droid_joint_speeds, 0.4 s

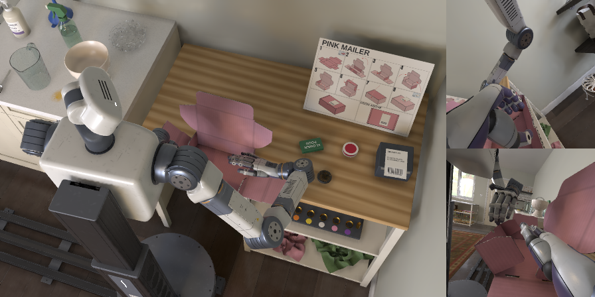R joints -13 40 8 80 112 -101 -80, 283 -326 835, -34 60 -73, 33 80 50, 30, tips 56 104 74, 27 143 97, 4 154 102, -17 145 98, -43 125 80. L joints 26 13 -76 115 48 -54 -21, 211 -183 898, -7 -32 -94, 20 92 -33, 42, tips 15 -19 124, 21 -75 125, 4 -77 125, -12 -79 122, -27 -81 109. Torso joints 770. Base. Camera -503 -559 2399, 49 19 -85, 26 -96 -7

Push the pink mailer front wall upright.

[0.01, 0.00, 0.00, -0.01, 0.00, 0.00, 0.00, 0.69, 0.000, 0.000, 0.000, 0.000, 0.000, 0.000, 0.000, 0.000, 0.000, 0.000, 0.000, 0.000, 0.004, -0.002, 0.007, -0.54, 0.00, -0.19, -0.11, -0.68, 0.30, 0.10, 0.52, 0.000, 0.010, 0.001, 0.001, -0.006, 0.001, 0.000, 0.000, 0.000, 0.000, 0.000, 0.000, 0.000, 0.004, 0.000, 0.000, 0.000, 0.000, 0.000]
